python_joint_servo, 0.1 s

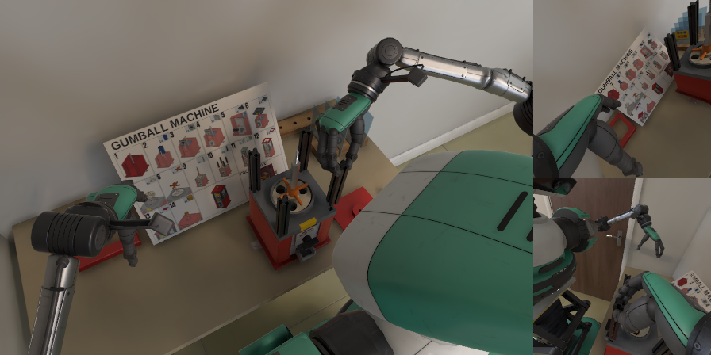R joints 114 61 -91 111 151 -73 -31, 350 -88 332, -49 21 -84, 8 98 20, 14, tips 15 32 124, 24 62 125, 7 61 124, -10 42 56, -22 41 51. L joints 120 91 -85 125 97 -74 11, 431 300 316, 0 0 -100, -91 42 0, 96, tips 15 16 121, 21 -108 123, 4 -110 123, -13 -111 119, -28 -108 100. Torso joints 204. Base. Camera 58 255 925, 48 -29 -83, -50 -86 1
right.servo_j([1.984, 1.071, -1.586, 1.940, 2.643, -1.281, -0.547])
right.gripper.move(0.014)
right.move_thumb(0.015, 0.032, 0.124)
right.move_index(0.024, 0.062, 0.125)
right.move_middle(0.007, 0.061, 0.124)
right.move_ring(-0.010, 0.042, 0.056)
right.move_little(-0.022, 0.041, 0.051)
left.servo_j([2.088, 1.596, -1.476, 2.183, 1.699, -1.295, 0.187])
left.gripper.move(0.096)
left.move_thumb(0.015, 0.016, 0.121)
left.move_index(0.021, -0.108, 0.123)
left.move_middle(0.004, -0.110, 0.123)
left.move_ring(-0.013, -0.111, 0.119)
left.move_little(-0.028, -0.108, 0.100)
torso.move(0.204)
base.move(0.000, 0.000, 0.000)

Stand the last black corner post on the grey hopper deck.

right.servo_j([1.972, 1.067, -1.587, 1.939, 2.640, -1.280, -0.562])
right.gripper.move(0.000)
right.move_thumb(0.018, 0.058, 0.114)
right.move_index(0.021, 0.049, 0.120)
right.move_middle(0.006, 0.050, 0.119)
right.move_little(-0.021, 0.041, 0.051)
left.move_thumb(0.016, 0.016, 0.121)
left.move_index(0.022, -0.112, 0.121)
left.move_little(-0.028, -0.109, 0.099)
